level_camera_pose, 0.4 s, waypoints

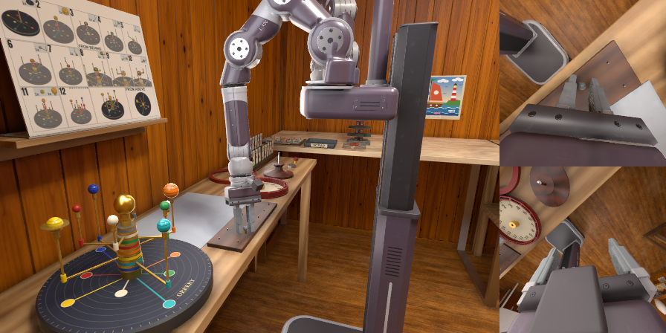R 309 129 1470, 0 100 0, 75 0 67, 94. L -14 397 842, 7 98 -19, -94 0 -34, 26. Base. Camera 426, 0 24 97, 100 0 0
R577532618500600500575500567094 L496599461507598481406500466026 B500500500

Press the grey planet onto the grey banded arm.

L496599461507598481406500466000
